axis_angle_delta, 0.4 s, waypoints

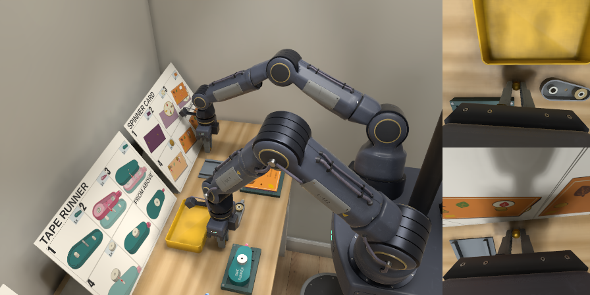R 644 -296 14, 1 0 -100, 0 -100 0, 17. L 481 110 14, 0 0 -100, -10 -100 0, 17. Base. Camera 257 795 955, 23 -74 -63, -97 -25 -5

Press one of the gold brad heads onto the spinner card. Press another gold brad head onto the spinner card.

right position: -3.6 1.1 3.5; gripper: 0.0
left position: -1.7 -1.7 3.7; rotation: 0.00 0.00 1.00 2.0; gripper: 0.0
base: 0.0 0.0 0.0
